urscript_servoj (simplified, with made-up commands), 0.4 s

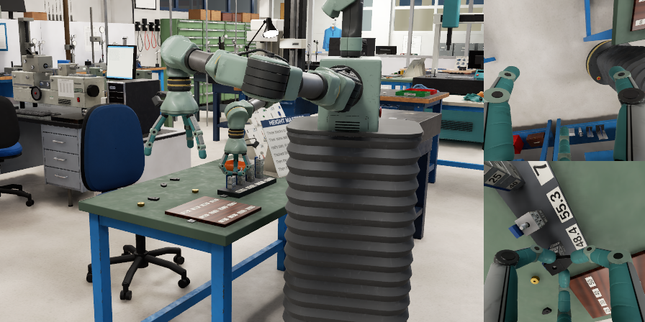R joints 78 53 -101 108 -131 87 112, 450 -284 66, 2 -2 -100, -20 98 -2, 26, tips 0 -23 132, 18 9 132, -18 10 132. L joints 113 71 -101 106 -122 121 -96, 424 419 304, 0 0 -100, 0 -100 0, 142, tips 0 82 147, 71 -41 147, -71 -41 147. Torso joints 434. Base. Camera -39 1744 582, 22 -95 -22, -97 -22 1
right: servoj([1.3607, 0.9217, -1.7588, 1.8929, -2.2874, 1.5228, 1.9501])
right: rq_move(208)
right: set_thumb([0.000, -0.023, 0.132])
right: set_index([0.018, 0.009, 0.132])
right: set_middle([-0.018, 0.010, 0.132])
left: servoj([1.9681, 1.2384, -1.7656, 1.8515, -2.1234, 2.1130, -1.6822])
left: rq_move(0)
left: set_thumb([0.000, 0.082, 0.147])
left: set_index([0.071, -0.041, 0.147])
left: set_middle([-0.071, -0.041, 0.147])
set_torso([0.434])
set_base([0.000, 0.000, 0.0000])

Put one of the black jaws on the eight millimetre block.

right: servoj([1.3386, 0.9156, -1.7593, 1.8790, -2.2971, 1.5043, 1.9558])
right: rq_move(211)
